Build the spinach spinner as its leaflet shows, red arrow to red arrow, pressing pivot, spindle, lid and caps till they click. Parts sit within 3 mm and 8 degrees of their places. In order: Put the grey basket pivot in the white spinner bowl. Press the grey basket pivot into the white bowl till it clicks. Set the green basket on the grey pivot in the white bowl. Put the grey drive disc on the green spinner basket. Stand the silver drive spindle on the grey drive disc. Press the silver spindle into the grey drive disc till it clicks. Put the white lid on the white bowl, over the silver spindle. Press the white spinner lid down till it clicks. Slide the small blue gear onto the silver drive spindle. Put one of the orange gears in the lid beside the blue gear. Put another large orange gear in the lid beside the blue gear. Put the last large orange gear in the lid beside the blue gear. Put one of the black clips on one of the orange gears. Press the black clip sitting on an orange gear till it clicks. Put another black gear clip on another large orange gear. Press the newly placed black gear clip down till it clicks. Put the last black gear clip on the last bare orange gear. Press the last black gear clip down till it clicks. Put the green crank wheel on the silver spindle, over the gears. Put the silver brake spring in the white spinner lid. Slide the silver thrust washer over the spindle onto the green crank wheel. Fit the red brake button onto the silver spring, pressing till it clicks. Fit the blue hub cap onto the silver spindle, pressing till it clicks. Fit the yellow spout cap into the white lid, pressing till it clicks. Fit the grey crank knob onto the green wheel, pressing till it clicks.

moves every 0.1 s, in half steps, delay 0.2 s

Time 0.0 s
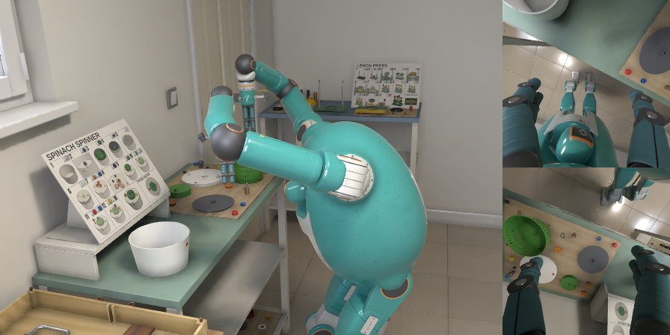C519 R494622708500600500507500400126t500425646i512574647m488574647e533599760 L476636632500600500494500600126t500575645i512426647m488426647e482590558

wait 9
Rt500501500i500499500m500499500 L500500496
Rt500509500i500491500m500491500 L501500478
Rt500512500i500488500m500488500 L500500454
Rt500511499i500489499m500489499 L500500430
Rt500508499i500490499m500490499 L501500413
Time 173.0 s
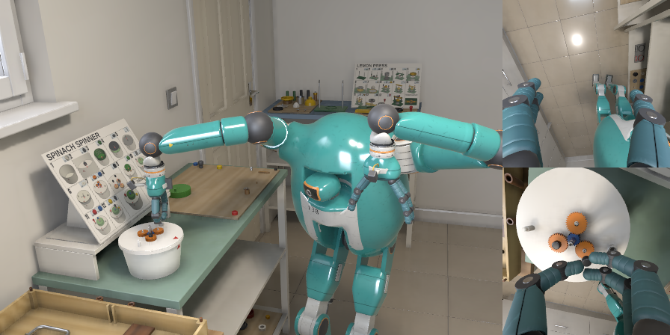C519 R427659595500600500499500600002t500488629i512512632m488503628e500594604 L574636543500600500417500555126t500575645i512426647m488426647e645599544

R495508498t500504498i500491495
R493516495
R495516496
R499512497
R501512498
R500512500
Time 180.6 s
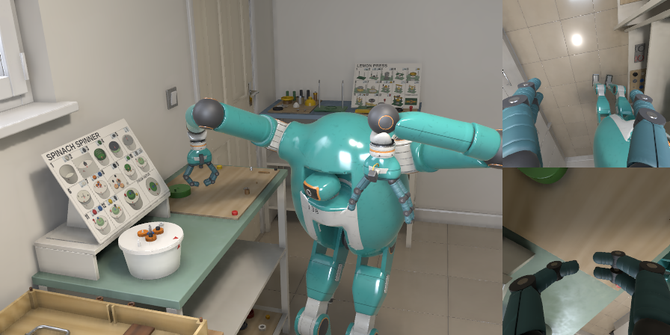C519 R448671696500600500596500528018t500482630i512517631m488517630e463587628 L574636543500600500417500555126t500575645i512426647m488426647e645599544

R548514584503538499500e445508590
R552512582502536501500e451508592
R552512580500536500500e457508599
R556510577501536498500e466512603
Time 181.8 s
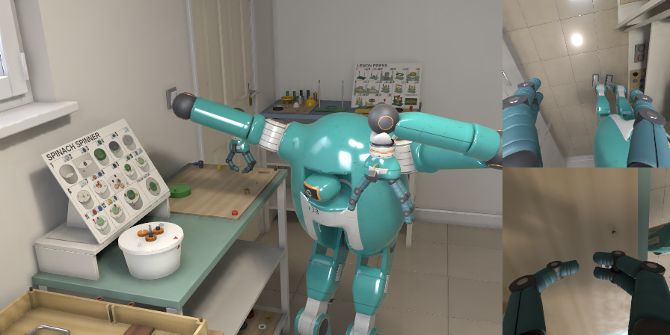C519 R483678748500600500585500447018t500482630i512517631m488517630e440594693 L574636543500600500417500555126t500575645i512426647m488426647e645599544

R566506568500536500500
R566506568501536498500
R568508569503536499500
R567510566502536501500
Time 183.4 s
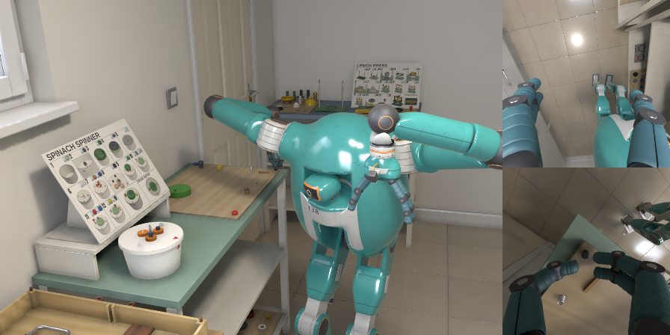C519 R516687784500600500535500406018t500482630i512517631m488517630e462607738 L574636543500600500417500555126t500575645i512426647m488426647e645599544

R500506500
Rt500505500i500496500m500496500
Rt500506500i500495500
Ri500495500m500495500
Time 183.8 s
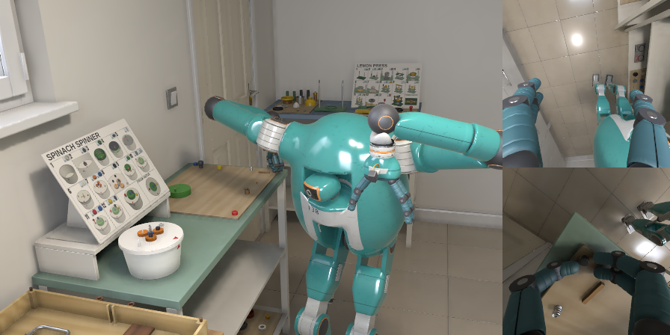C519 R516691784500600500535500406018t500482629i512517631m488517630e463608739 L574636543500600500417500555126t500575645i512426647m488426647e645599544

Rt500504500i500495500m500495500
Ri500495500m500495500
Rt500498500i500500499m500495500
Ri500500499m500495500
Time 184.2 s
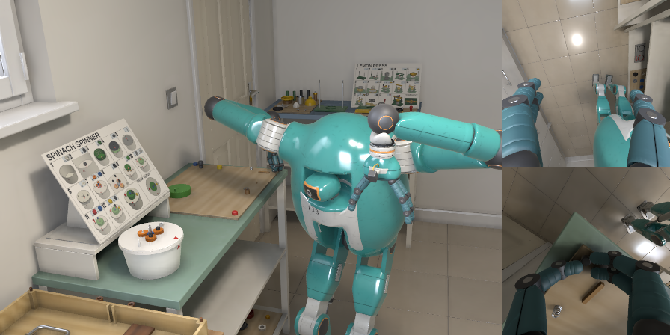C519 R516691784500600500535500406008t500487630i512513631m488512630e463608739 L574636543500600500417500555126t500575645i512426647m488426647e645599544

Rm500495500
Rt500501500i500499500m500501500
Rt500503499i500497499m500500499
Rt500506497i500495498m500499498
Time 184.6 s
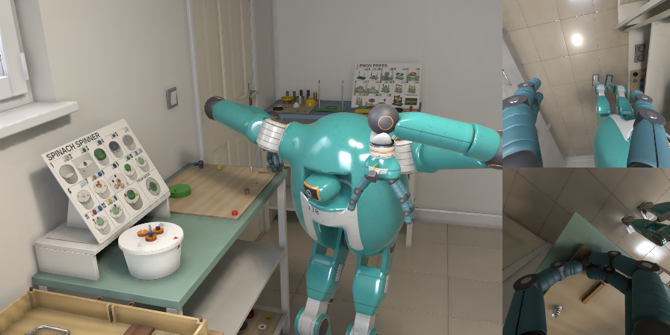C519 R516691784500600500535500406007t500486629i512512631m488507630e463608739 L574636543500600500417500555126t500575645i512426647m488426647e645599544

Rm500497499
Ri500495498
hold
Rt500505498
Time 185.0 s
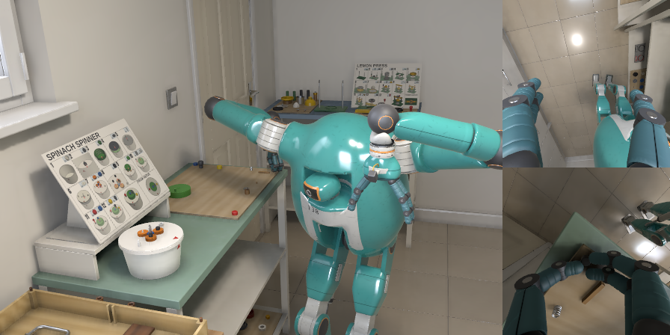C519 R516692784500600500535500406004t500488629i512512630m488505629e463608739 L574636543500600500417500555126t500575645i512426647m488426647e645599544

Ri500494498
hold
R498500499
R494490493
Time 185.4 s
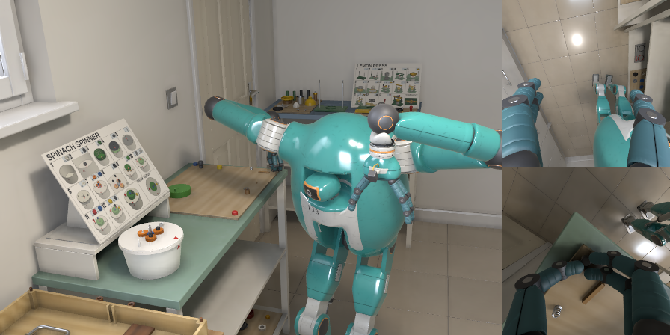C519 R516691784500600500535500406003t500488629i512512631m488504629e463608739 L574636543500600500417500555126t500575645i512426647m488426647e645599544

R488476484
R471466466500502500500
R453464447500504500500
R440466432500506500500
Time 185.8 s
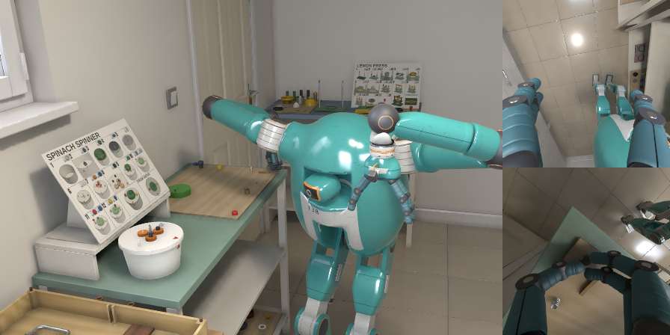C519 R514688781500600500535500406003t500488629i512512631m488504629e461607737 L574636544500600500417500555126t500575645i512426647m488426647e645599544

R434470425500506500500
R432474422500506500500
R432476422499506502500i500493497m500499500
R432478422499506502500
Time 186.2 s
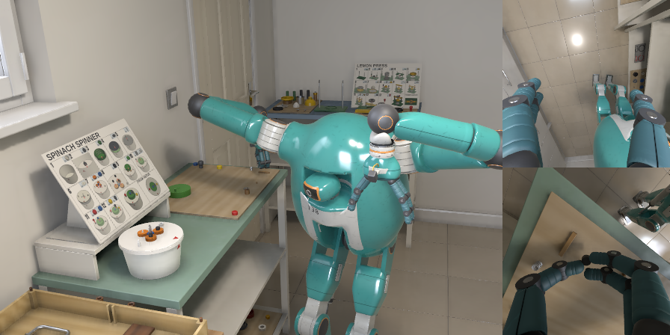C519 R503682768500600500532500405003t500488629i512512631m488504629e450601721 L574636543500600500417501555126t500575645i512426647m488426647e645599544

R429480423
R429480423498506499500
R429478423500506500500
R429478423499506502500
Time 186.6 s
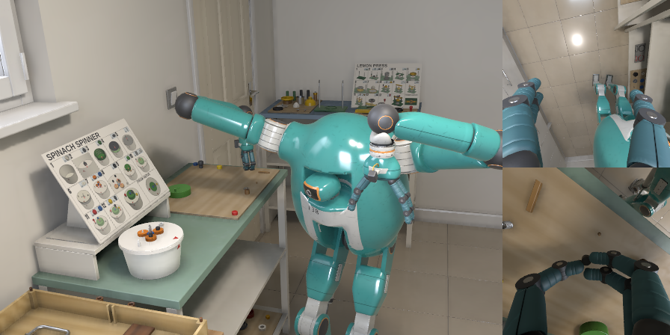C519 R486676749500600501528501404003t500488629i512512631m488503629e441595697 L574636544500600500417501555126t500575645i512426647m488426647e645599544

R429480423499506502500
R429480423499506502500
R429480423499506502500
R429480423
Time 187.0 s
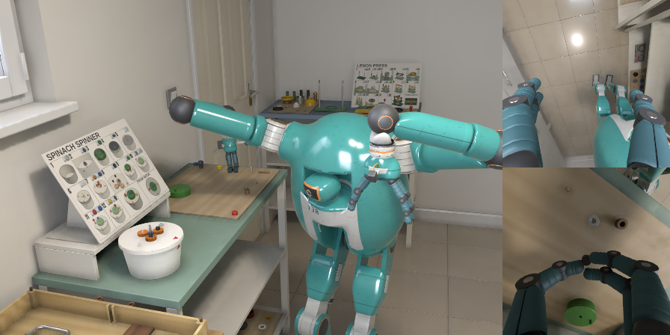C519 R472672733500600501523501403003t500488629i512512631m488503629e440592669 L574636543500600500417501555126t500575645i512426647m488426647e645599544

R429480423499504502500
R429480423499506502500
R430480421497506501500
R431480419497506501500
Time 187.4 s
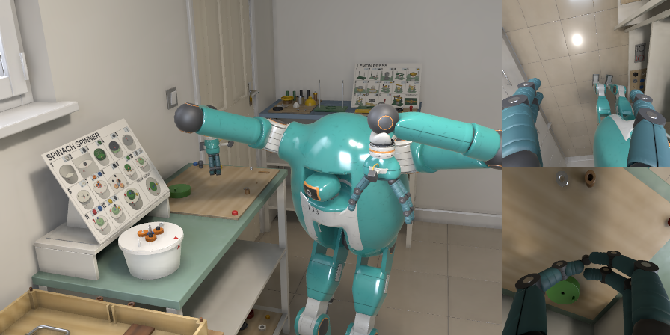C519 R455667714500600501519501402003t500488629i512512631m488503629e448593644 L574636543500600500417501555126t500575645i512426647m488426647e645599544

R431480419499506502500
R434480416499506502500
R437480414499506502500
R443480412497506501500
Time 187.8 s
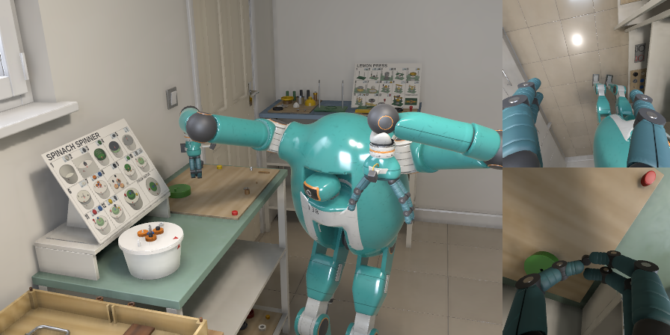C519 R441663696501600501515501401002t500488629i512512631m488503629e459597626 L574636543500600500417501555126t500575645i512426647m488426647e645599544

R446480409497506503500
R451482407498506504500
R459486404499506502500i500492496
R466490398497506501500e546506470
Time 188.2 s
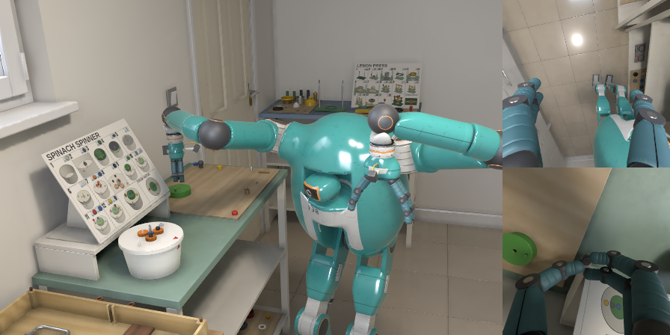C519 R429658676500600500510500401002t500488629i512512631m488503629e469600616 L574636544500600500417500555126t500575645i512426647m488426647e645599544

R471492396497506501500
R478492396
R480494395497504501500
R481498393497506501500
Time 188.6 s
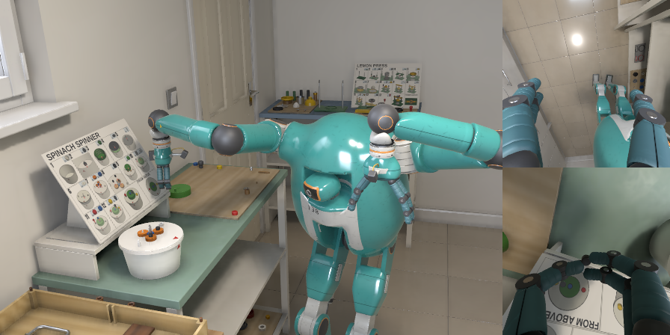C519 R422656656500600500506500400002t500488630i512512631m488503629e479603609 L574636543500600500417500555126t500575645i512426647m488426647e645599544

R483500394497506501500
R486500393497506501500
R486502393498506499500
R484504392500506500500e511504496
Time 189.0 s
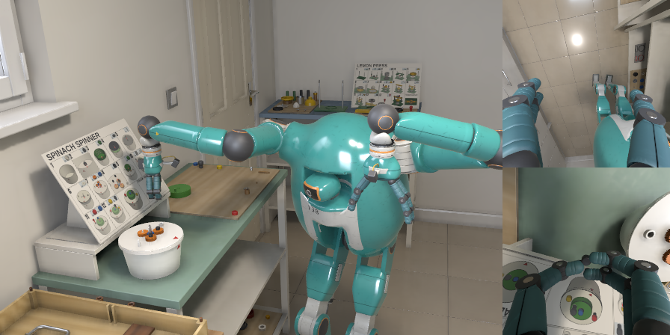C519 R418655630500600500502500400003t500488630i512512631m488503629e486606605 L574636543500600500417500555126t500575645i512426647m488426647e645599544

R482506396499506502500
R483508399497506501500
R485512406
R485510424497504501500
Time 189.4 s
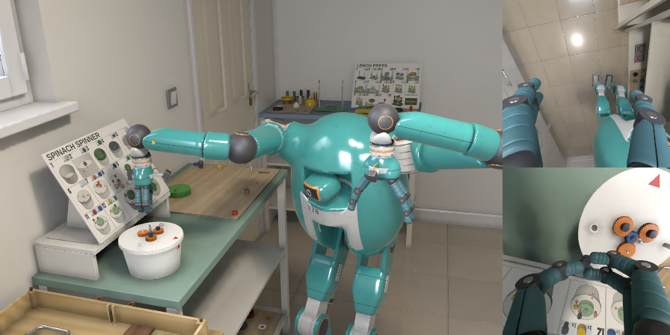C519 R415656607500600501498501400003t500488630i512512631m488503629e488608604 L574636543500600500417500555126t500575645i512426647m488426647e645599544

R489510445497504501500
R493506471
hold
hold
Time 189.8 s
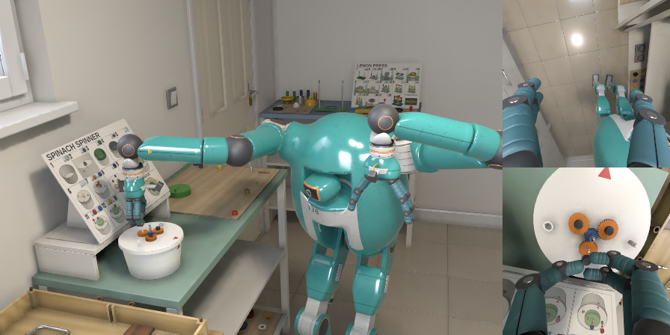C519 R413659592501600501495501400003t500488630i512512631m488503629e485610605 L574636543500600500417500555126t500575645i512426647m488426647e645599544

R500500500
R500502500
R502508501
R504516502
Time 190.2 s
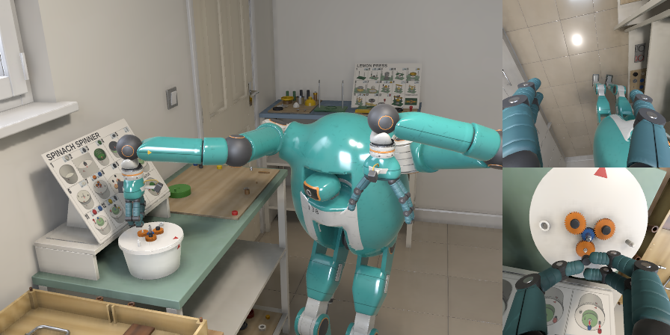C519 R413659592500600500495500400003t500488630i512512631m488503629e484610605 L574636543500600500417500555126t500575645i512426647m488426647e645599544

R504516502
R502512501
R500510500
R500510500
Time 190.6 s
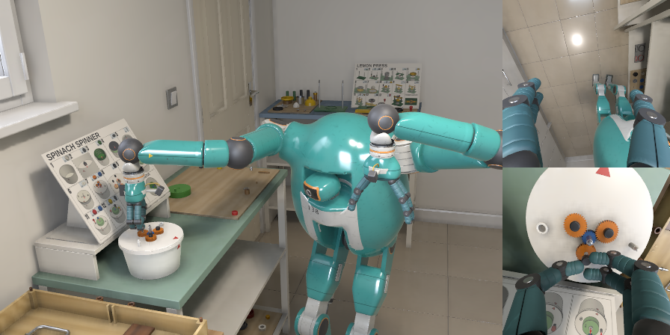C519 R413661592500600500495500400003t500488630i512512631m488503629e485612604 L574636543500600500417500555126t500575645i512426647m488426647e645599544

R500512500
R500512500
R500508500
hold
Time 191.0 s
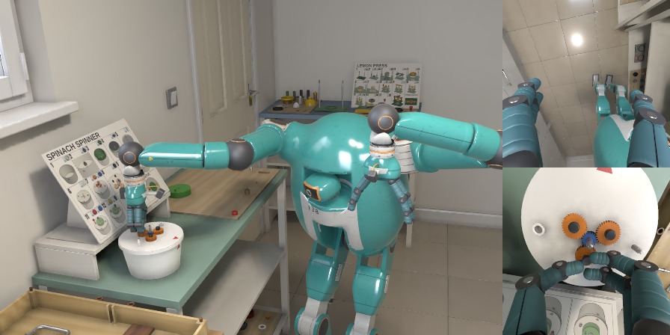C519 R413664592500600500495500400003t500488630i512512631m488503629e486613604 L574636543500600500417500555126t500575645i512426647m488426647e645599544

R500502500
hold
Rt500503499i500494497
Rt500501500i500498499
Rt500499500i500501500m500501500
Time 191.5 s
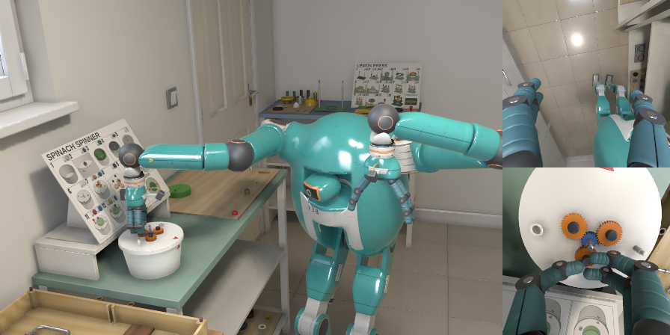C519 R413665592500600500495500400003t500488630i512512631m488503629e486614604 L574636543500600500417500555126t500575645i512426647m488426647e645599544

Rt500498500i500502500m500502500
Rt500496500i500504500m500504500
Rt500496500i500504500m500504500
Rt500498500i500502500m500506501
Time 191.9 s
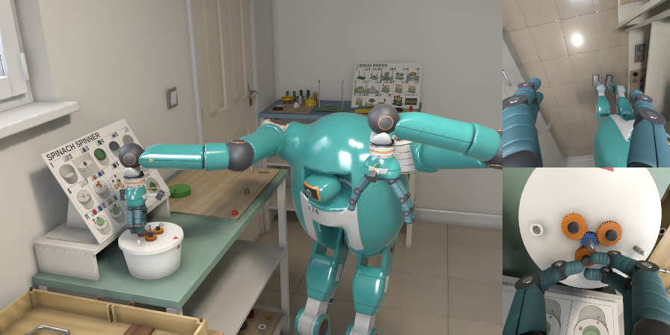C519 R413665592500600500495500400005t500487630i512513631m488504629e486614604 L574636543500600500417500555126t500575645i512426647m488426647e645599544

Ri500499499m500507501
Rm500506501
Rt500501500m500504501
hold
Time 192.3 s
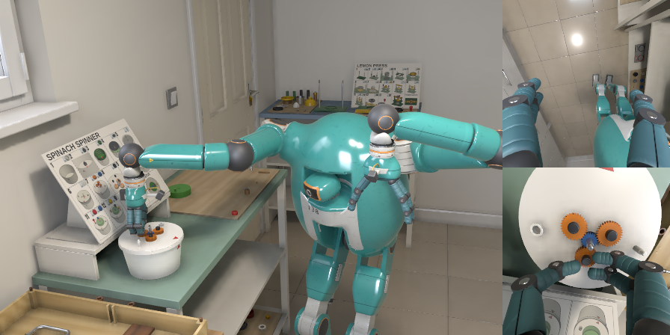C519 R413665592500600500495500400012t500484630i512516631m488510629e486614604 L574636543500600500417500555126t500575645i512426647m488426647e645599544

hold
R502488496
R503478493
R505482483
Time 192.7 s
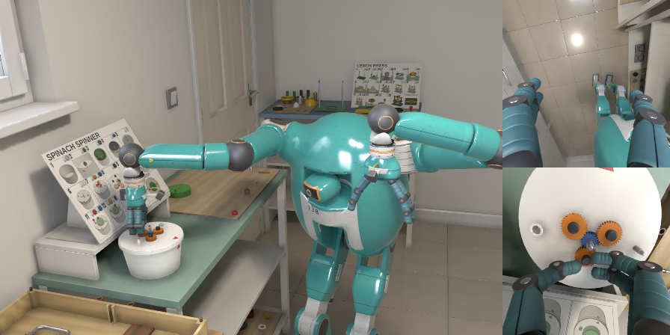C519 R413665592500600500495500400013t500485630i512515631m488514630e486614604 L574636543500600500417500555126t500575645i512426647m488426647e645599544

R509496475
R506506481
R503510493
R501512498
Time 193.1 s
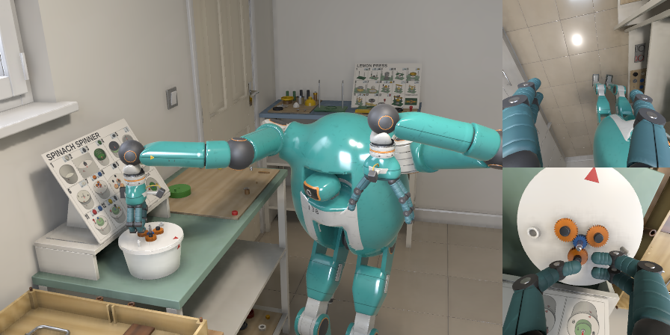C519 R415662588500600500495500400013t500485630i512515631m488514630e486612604 L574636543500600500417500555126t500575645i512426647m488426647e645599544

R500516500
R500522500
R501526498
R501526498t500498503
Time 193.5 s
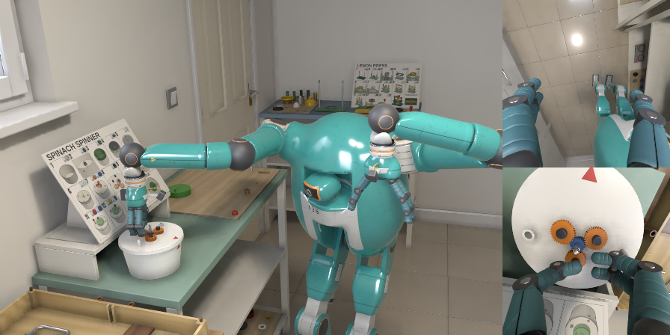C519 R415663588500600500495500400012t500486628i512515631m488514630e486613604 L574636544500600500417500555126t500575645i512426647m488426647e645599544

R500524496t500497504
Rt500496506
R500520496t500495506
R500508496t500495507
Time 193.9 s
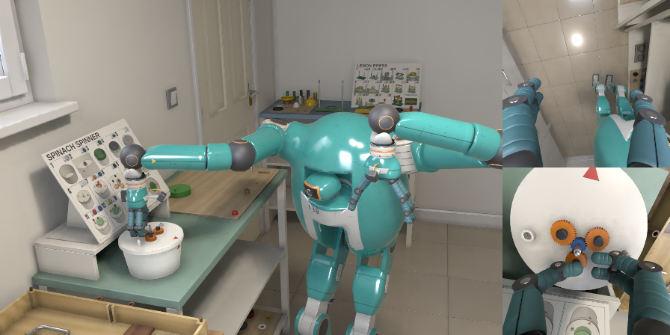C519 R415665588500600501495501400010t500487625i512515631m488514630e486614604 L574636544500600500417500555126t500575645i512426647m488426647e645599544

R500494496t500494508
R501476498t500495508
R502466501t500496505
R499472502t500500499
Rt500503496
